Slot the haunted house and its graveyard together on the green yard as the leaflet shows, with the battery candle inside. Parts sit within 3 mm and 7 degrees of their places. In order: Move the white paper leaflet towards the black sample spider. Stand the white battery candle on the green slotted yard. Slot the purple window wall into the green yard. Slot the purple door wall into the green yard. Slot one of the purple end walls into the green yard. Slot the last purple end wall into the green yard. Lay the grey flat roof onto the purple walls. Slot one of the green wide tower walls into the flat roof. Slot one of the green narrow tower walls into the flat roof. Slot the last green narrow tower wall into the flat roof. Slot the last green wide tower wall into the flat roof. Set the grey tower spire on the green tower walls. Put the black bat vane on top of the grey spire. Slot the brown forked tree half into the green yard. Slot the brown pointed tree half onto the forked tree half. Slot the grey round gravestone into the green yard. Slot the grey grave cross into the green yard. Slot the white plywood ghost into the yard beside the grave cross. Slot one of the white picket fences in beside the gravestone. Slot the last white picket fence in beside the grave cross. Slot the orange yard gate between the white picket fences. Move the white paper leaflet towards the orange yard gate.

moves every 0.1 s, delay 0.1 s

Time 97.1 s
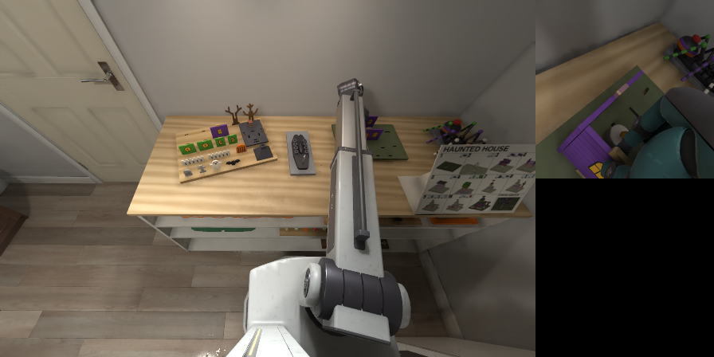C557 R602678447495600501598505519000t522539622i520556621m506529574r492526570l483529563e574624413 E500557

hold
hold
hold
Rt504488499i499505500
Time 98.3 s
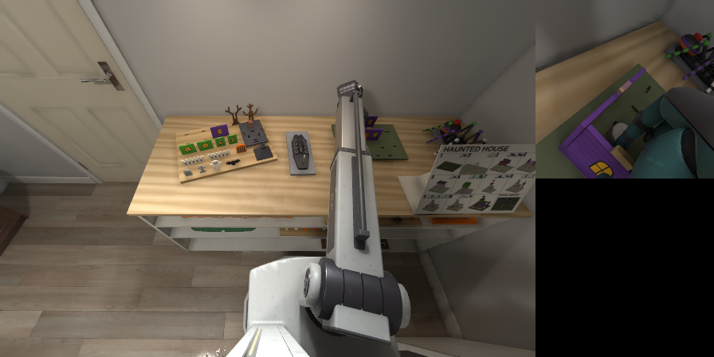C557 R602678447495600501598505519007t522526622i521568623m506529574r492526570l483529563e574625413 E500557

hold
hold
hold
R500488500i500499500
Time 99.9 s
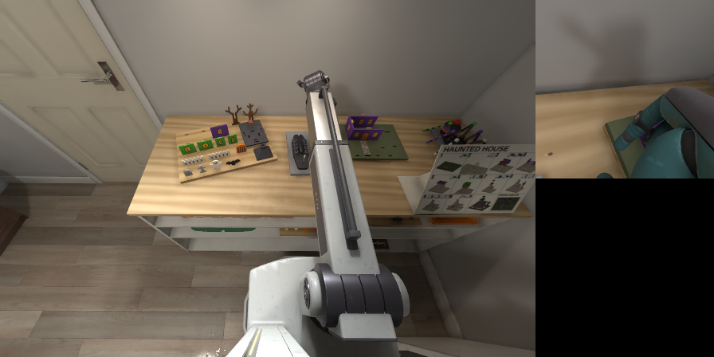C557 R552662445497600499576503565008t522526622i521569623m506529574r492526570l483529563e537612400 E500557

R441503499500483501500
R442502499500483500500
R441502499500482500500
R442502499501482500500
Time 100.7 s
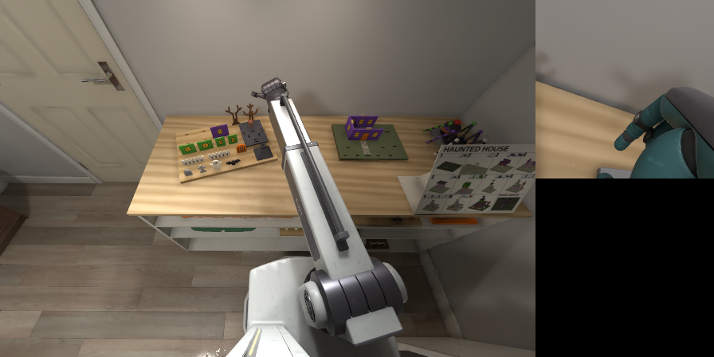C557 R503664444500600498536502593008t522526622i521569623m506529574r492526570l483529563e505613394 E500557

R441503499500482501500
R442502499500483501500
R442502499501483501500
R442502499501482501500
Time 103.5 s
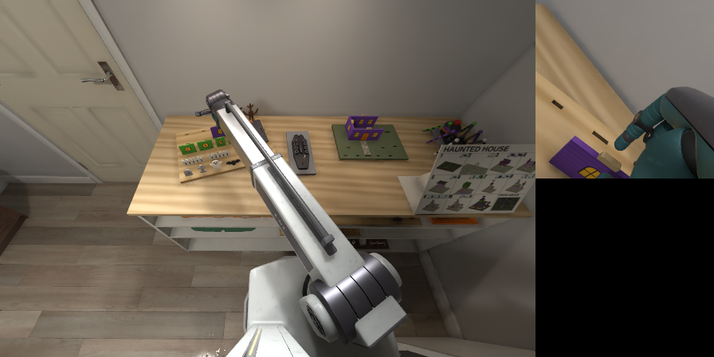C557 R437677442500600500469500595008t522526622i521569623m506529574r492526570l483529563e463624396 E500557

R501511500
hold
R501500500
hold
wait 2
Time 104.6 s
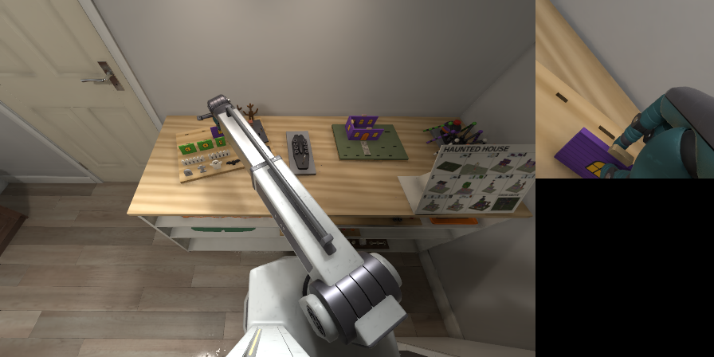C557 R437680442500600500470500595000t521538622i522564623m506529574r492526570l483529563e463627396 E500557

Ri499491498
hold
hold
Rt500502499i499492497
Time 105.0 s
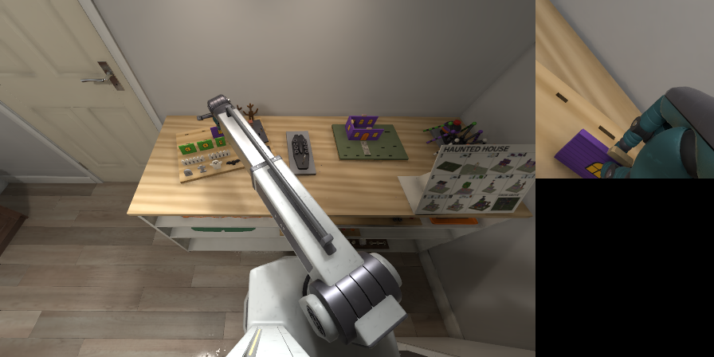C557 R437680442500600500469500595000t521538623i521556621m506529574r492526570l483529563e463627396 E500557

Rt500504499i499489496
Rt500506498i500489496
Rt500509497
R501499501t501511496
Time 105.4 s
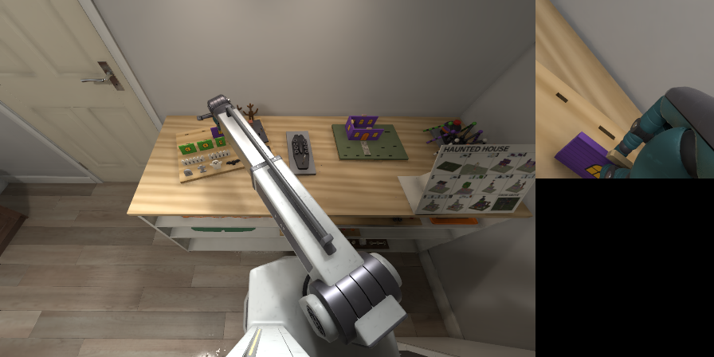C557 R437680442500600500469500595000t521536623i521553620m506529574r492526570l483529563e463627396 E500557

R501495501
R501490500
R502481500
R508475500500502500500
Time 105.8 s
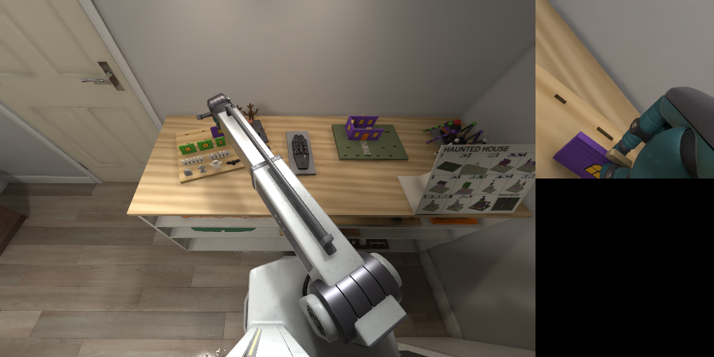C557 R438678442500600500470500595000t521537623i522553621m506529574r492526570l483529563e463625396 E500557

R526479501500506500500
R544486501500511500500
R555490501500513500500
R558491501500514500500
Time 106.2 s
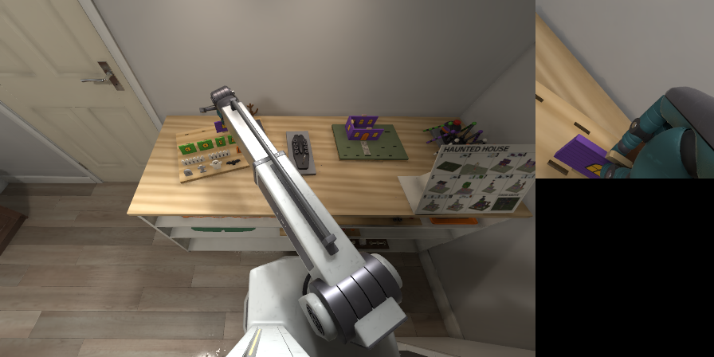C557 R450669442500600500480500598000t521537623i522553621m506529574r492526570l483529563e474617394 E500557

R558491501500514500500
R558491501500515500500
R558491502500515499500
R558491502500514499500
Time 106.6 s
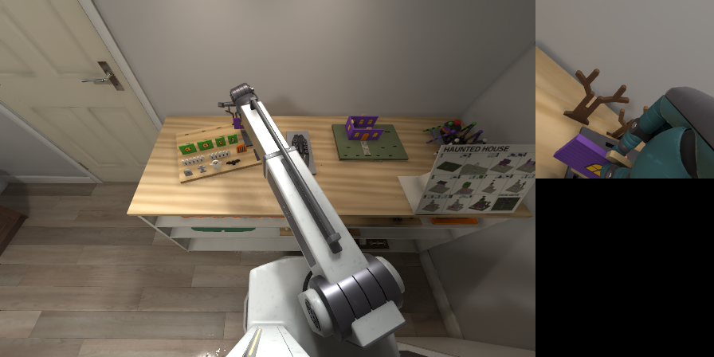C557 R473666442499600500500500600000t521537623i522553621m506529574r492526570l483529563e490615392 E500557

R558491501499514499500
R558492501499514500500
R558492502500514500500
R558491502500514499500
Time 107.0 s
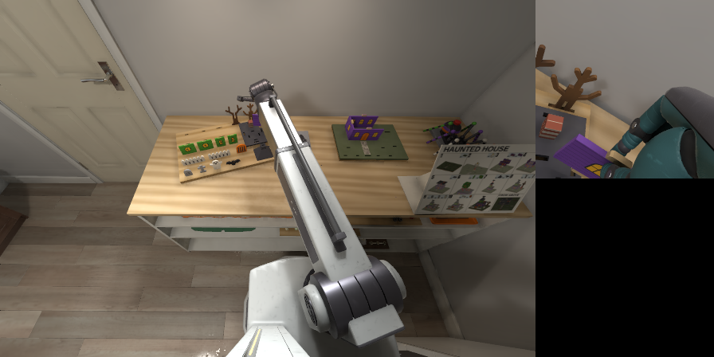C557 R497662443499600500520500598000t521537623i522553621m506529574r492526570l483529563e505612392 E500557

R558491501500515499500
R558491501500515499500
R559491501500514499500
R558491502499514499500
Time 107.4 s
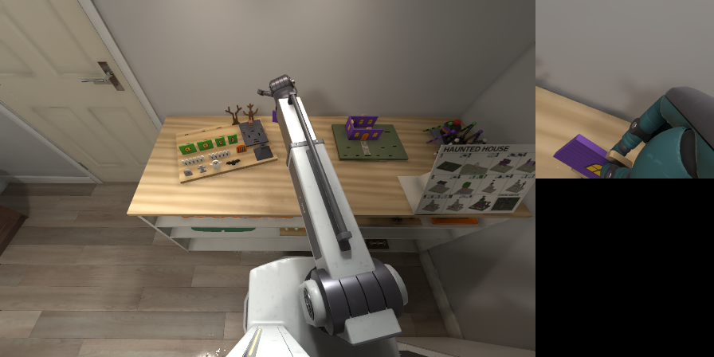C557 R521658443499600500540500591000t521537623i522553621m506529574r492526570l483529563e521608392 E500557

R557492502500514500500
R558491502500515500500
R558491501500515499500
R558491501499514499500
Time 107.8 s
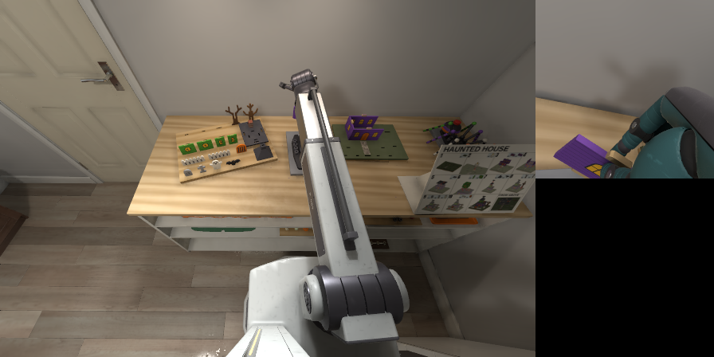C557 R545655444499600500558500581000t521537623i522553621m506529574r492526570l483529563e536605395 E500557

R557492501500514499500
R557491502500514499500
R558491502500514499500
R558491502500514500500
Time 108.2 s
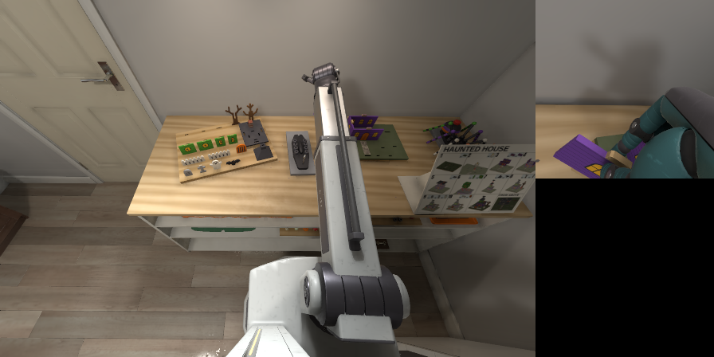C557 R565652444500600500572500570000t521537623i522553621m506529574r492526570l483529563e548603398 E500557

R557491501500515500500
R557491501500514499500
R557492501499514499500
R557492501499514499500
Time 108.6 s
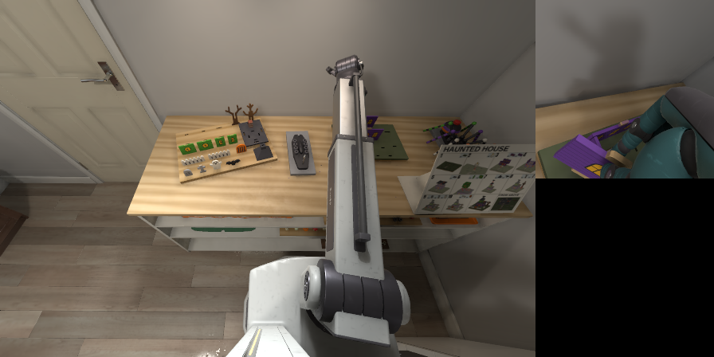C557 R592647445499600500586500552000t521537623i522553621m506529574r492526570l483529563e569599404 E500557

R557491501500515500500
R557491502500514500500
R557491501500514499500
R557492501500514499500
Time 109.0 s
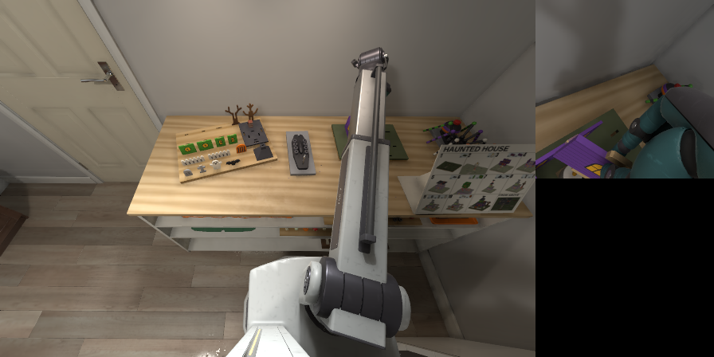C557 R616644446499600500594501533000t521537623i522553621m506529574r492526570l483529563e588595410 E500557

R555497501500514499500
R551505502500513499500
R542519501500510499500
R531530501500508500500
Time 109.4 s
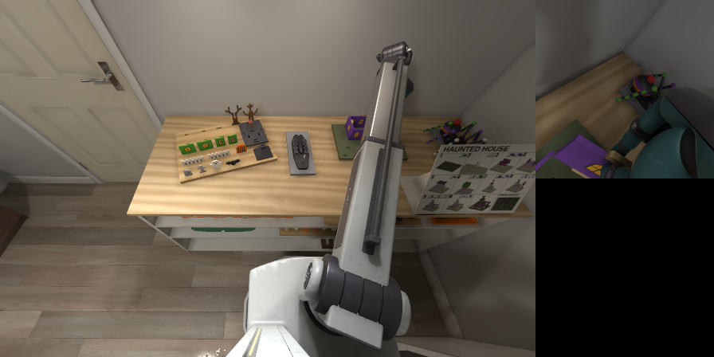C557 R638644446500600500599501514000t521537623i522553621m506529574r492526570l483529563e605597416 E500557

R518537501500505500500
R509537500
R502538500
R500536500
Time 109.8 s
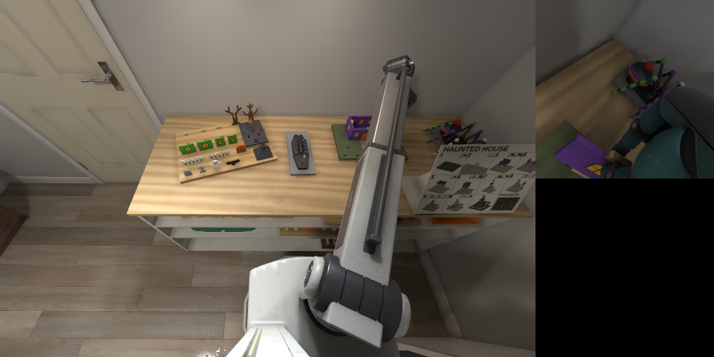C557 R645659446499600500600501508000t521537623i522553621m506529574r492526570l483529563e609611417 E500557

R499530501
R500524500
R500516501
R500510500
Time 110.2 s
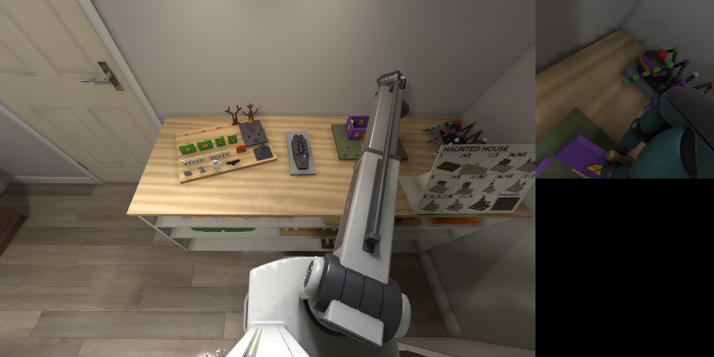C557 R645671446500600500600501509000t521537623i522553621m506529574r492526570l483529563e609620417 E500557

hold
R500501500
hold
hold
hold
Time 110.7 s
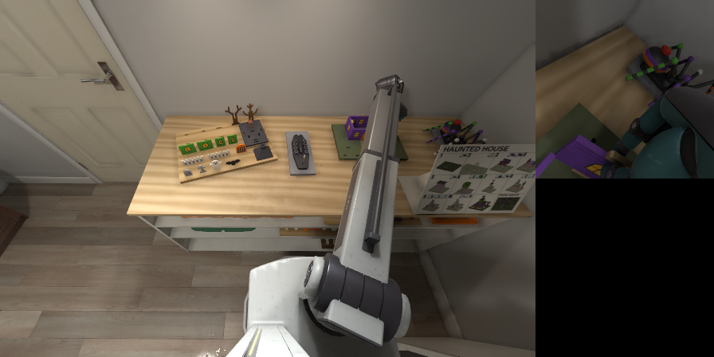C557 R645673446500600500600500509000t521537623i522553621m506529574r492526570l483529563e609621417 E500557

hold
R499500501
hold
R499500500
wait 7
R500488500
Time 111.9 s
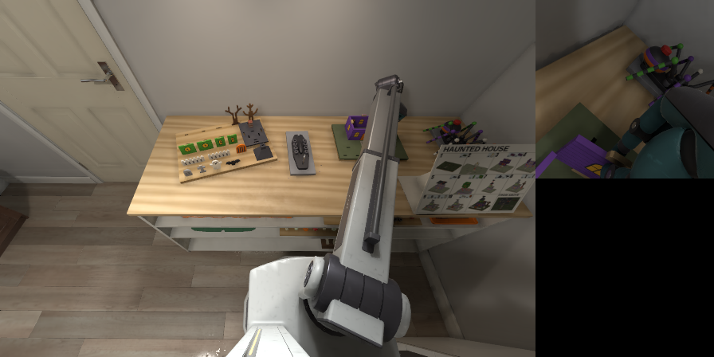C557 R644673446500600500600500509000t521537623i522553621m506529574r492526570l483529563e609621417 E500557

R500477500
R499472500
R499476500
R500484501
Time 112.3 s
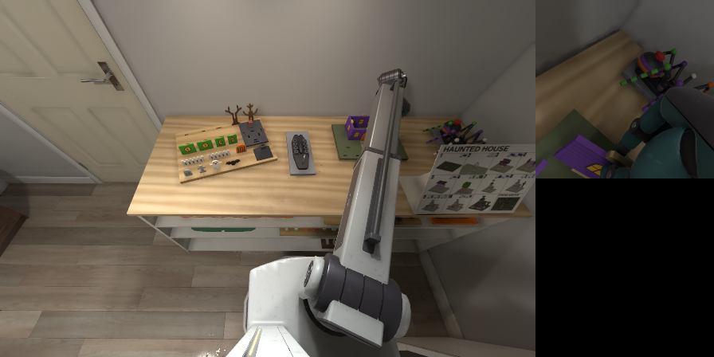C557 R644664446500600500600500509000t521537623i522553621m506529574r492526570l483529563e608612417 E500557

hold
hold
hold
B499496500
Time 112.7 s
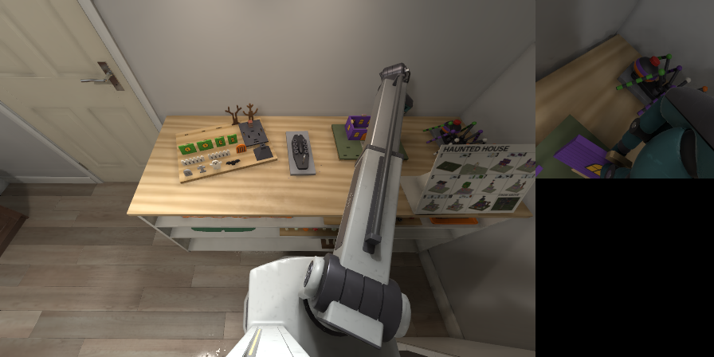C557 R644662446500600500600500509000t521537623i522553621m506529574r492526570l483529563e609611417 E500557

B497485500
B494470500
B492458500
B491453500
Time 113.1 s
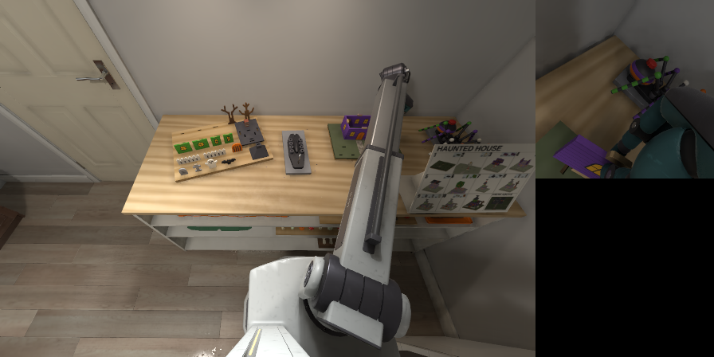C557 R654661439500600500600500507000t521537623i522553621m506529574r492526570l483529563e618611411 E500557

B492456500
B493465500
B496478500
hold
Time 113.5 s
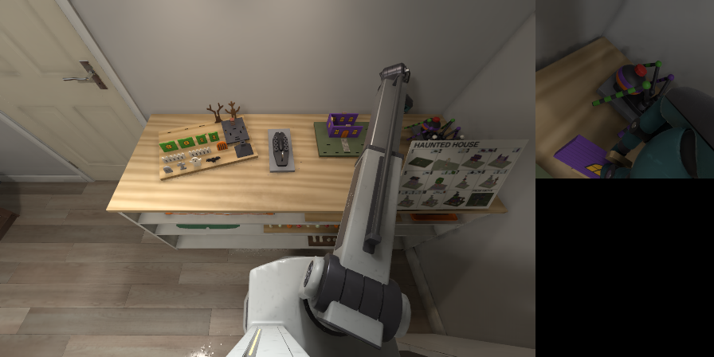C557 R646659444499600500600501508000t521537623i522553621m506529574r492526570l483529563e610609415 E500557

hold
hold
hold
hold
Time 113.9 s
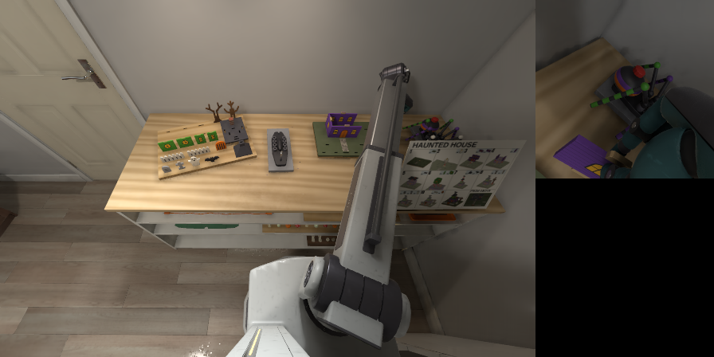C557 R645659444500600500600500508000t521537623i522553621m506529574r492526570l483529563e609608415 E500557

R500500500
hold
hold
R500489500
R497481501
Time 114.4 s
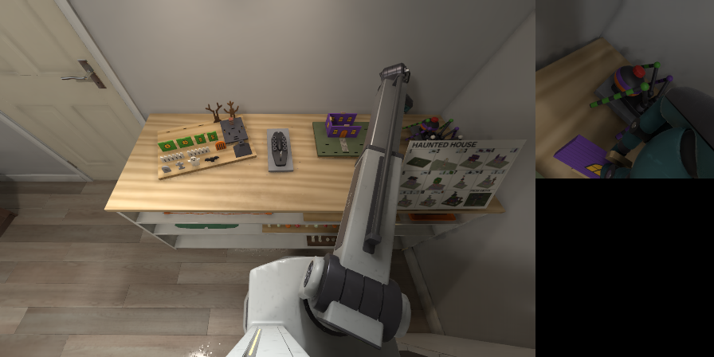C557 R643662446500600500600500509000t521537623i522553621m506529574r492526570l483529563e608611416 E500557

R483490503500503502500
R468507506499506504500
R458519509498508506500
R456522510498509506500
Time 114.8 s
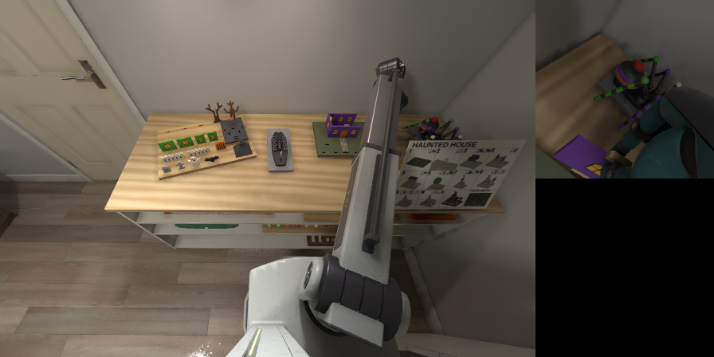C557 R632663448495600499600505502000t521537623i522553621m506529574r492526570l483529563e600611420 E500557

R459521508499508506500
R466518506499507505500
R478517504
R490515503500502502500
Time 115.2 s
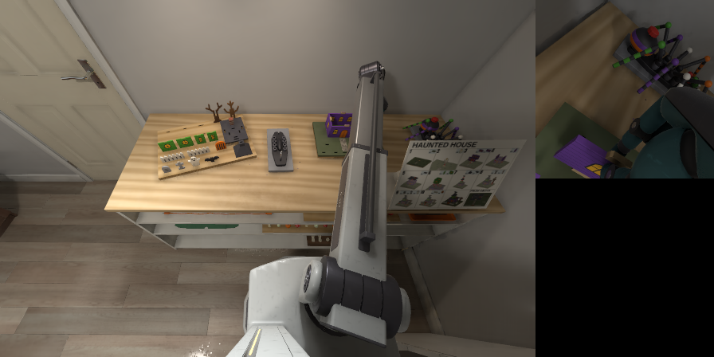C557 R619667449489599498599511491000t521537623i522553621m506529574r492526570l483529563e591613424 E500557

R497511501
R499508500
hold
hold
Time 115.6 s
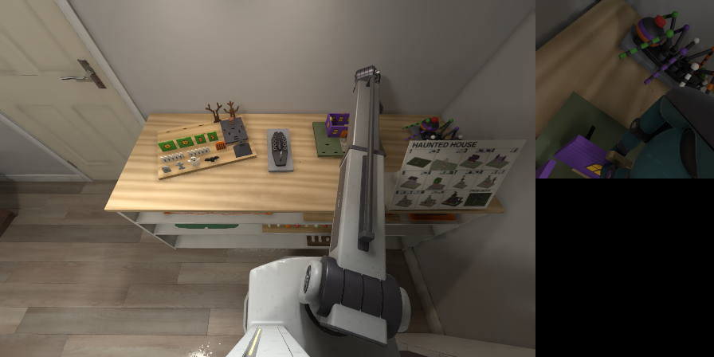C557 R618670449488599499599512491000t521537623i522553621m506529574r492526570l483529563e591616424 E500557

hold
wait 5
R495502500
R489504500
R487504500
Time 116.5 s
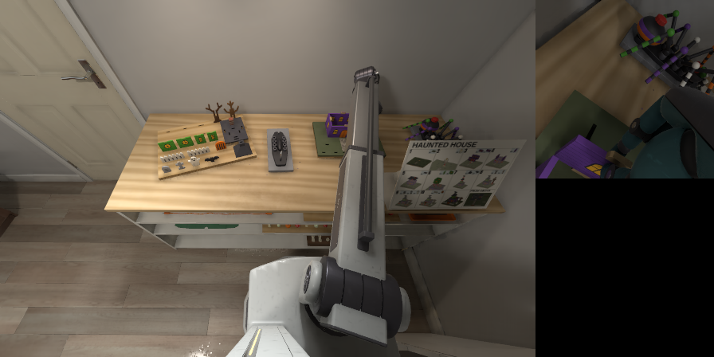C557 R616671449488599499599512491000t521537623i522553621m506529574r492526570l483529563e589616424 E500557

R489503500
R494503500
R498503501
R500505501
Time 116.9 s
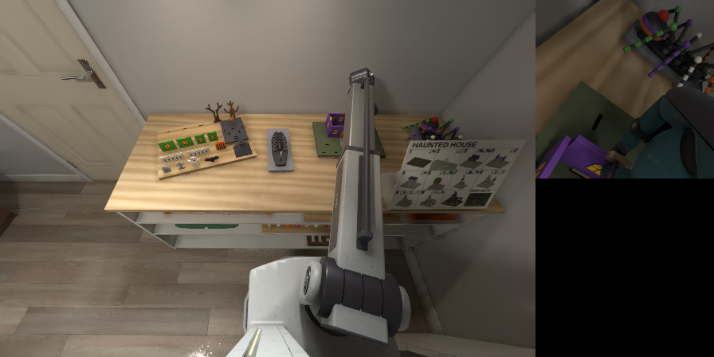C557 R613672449488599499599512491000t521537623i522553621m506529574r492526570l483529563e587618424 E500557

R500507500
R500508500
R500508500
hold
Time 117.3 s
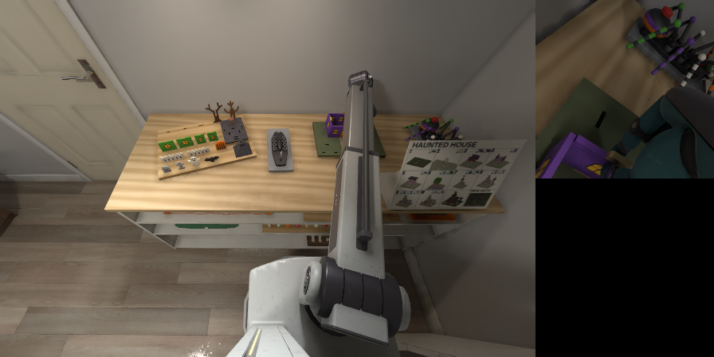C557 R613676449488599499599512491000t521537623i522553621m506529574r492526570l483529563e586620424 E500557

hold
hold
Rt503491500i501508502
Rt507486500i500505501
Rt510485499i499505501
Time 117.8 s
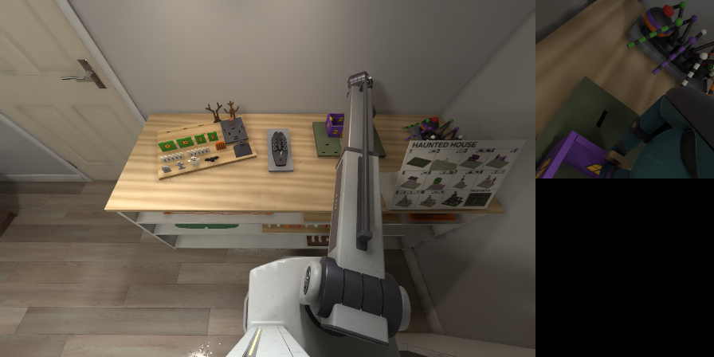C557 R613676449488599499599512491000t524530623i523557622m506529574r492526570l483529563e586621424 E500557

Rt502485499i499505500
Rt496494499
Rt493499500i499505500
Rt495503500i499508501
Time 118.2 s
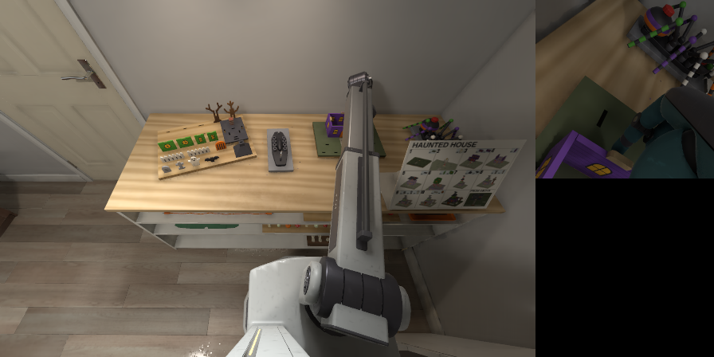C557 R613676449488599499599512491012t524519622i521562622m506529574r492526570l483529563e586621424 E500557

Ri500509501
Ri500509501
hold
hold
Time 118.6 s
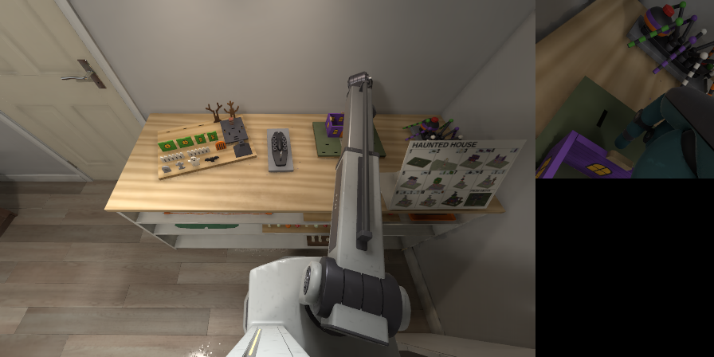C557 R613676449488599499599512491015t522521622i521573623m506529574r492526570l483529563e586621424 E500557

R500489500
R499476500
R494464501500498500500
R486461501500495499500
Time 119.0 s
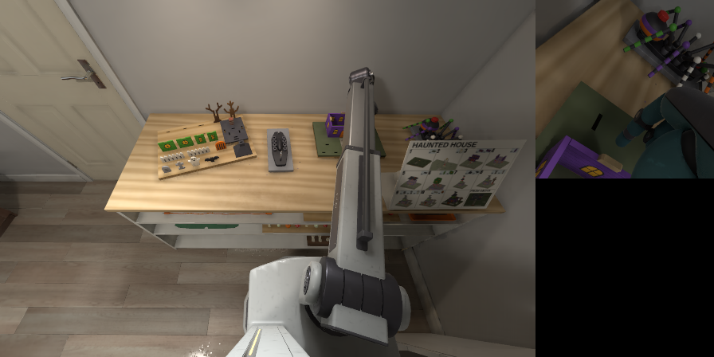C557 R612667449488599499599512492015t522521622i521574623m506529574r492526570l483529563e586613424 E500557

R470472502501490499500
R456487503501485499500
R447497504502482499500
R445502505502481499500
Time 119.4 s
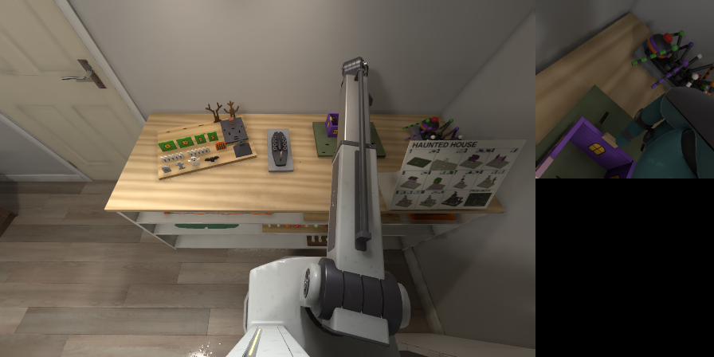C557 R597660450490599498599510511015t522521622i521574623m506529574r492526570l483529563e571607420 E500557

R444505505502481500500
R445505504502481500500
R444504504503481500500
R445504504503481500500
